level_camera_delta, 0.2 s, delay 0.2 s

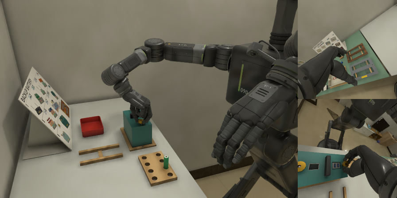R -34 499 872, 0 100 0, 98 0 -19, 15, tips 14 29 124, 24 60 125, 5 59 125, -10 43 56, -22 41 51. L 183 288 393, 0 100 0, 91 0 42, 96, tips 15 12 123, 21 -106 124, 4 -106 125, -13 -107 122, -28 -104 102. Base. Camera 627, 0 42 91, 100 0 0

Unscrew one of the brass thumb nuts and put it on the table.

R496475510500508500485t503514496i498493498m500492497r500499500l501499501 L500500500500500500500 B500500500
